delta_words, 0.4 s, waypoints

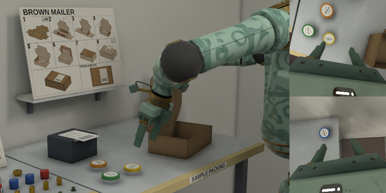R 97 387 1937, -44 85 28, 54 0 84, 76. L 6 383 1328, -29 94 17, 54 1 84, 76. Base. Camera 1280, 0 19 98, 100 -1 0

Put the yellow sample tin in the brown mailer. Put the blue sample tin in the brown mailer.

R left 2 near 1 tipaway 0 L left 1 down 1 near 1 tipaway 0 B513515532
